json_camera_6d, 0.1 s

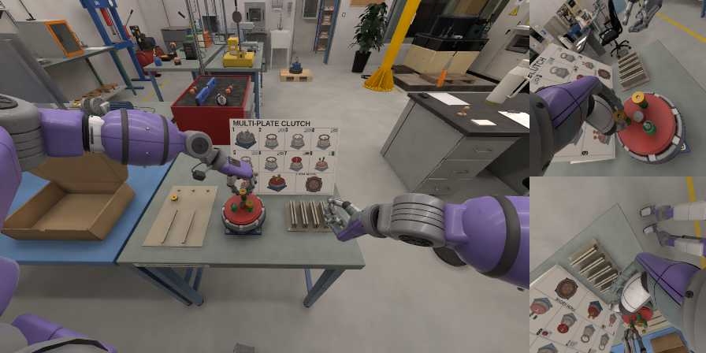R 185 92 501, -38 -38 85, -3 92 40, 14, tips 14 23 124, 24 50 125, 7 52 125, -10 43 56. L -75 49 597, -1 71 70, -97 16 -18, 18, tips 16 -30 124, 24 -64 125, 6 -63 125, -10 -43 56. Base. Head 14 45. Camera 1437, 0 -71 -70
{"right": {"position": [0.185, 0.092, 0.501], "rotation": [0.925, -0.124, 0.359, -0.031, 0.918, 0.395], "gripper": 0.014, "thumb": [0.014, 0.023, 0.124], "index": [0.024, 0.050, 0.125], "middle": [0.007, 0.052, 0.125], "ring": [-0.010, 0.043, 0.056]}, "left": {"position": [-0.075, 0.049, 0.597], "rotation": [0.239, 0.684, -0.689, -0.971, 0.162, -0.175], "gripper": 0.018, "thumb": [0.016, -0.030, 0.124], "index": [0.024, -0.064, 0.125], "middle": [0.006, -0.063, 0.125], "ring": [-0.010, -0.043, 0.056]}, "base": [0.000, 0.000, 0.000], "head": [0.240, 0.779]}

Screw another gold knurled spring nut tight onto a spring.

{"right": {"position": [0.186, 0.091, 0.501], "rotation": [0.925, -0.124, 0.359, -0.031, 0.918, 0.395], "gripper": 0.014, "thumb": [0.013, 0.023, 0.124], "index": [0.024, 0.050, 0.126], "middle": [0.007, 0.052, 0.125], "ring": [-0.010, 0.043, 0.056]}, "left": {"position": [-0.075, 0.049, 0.596], "rotation": [-0.089, 0.695, -0.714, -0.996, -0.069, 0.057], "gripper": 0.003, "thumb": [0.017, -0.049, 0.118], "index": [0.022, -0.055, 0.123], "middle": [0.006, -0.056, 0.122], "ring": [-0.010, -0.043, 0.056]}, "base": [0.000, 0.000, 0.000], "head": [0.240, 0.779]}
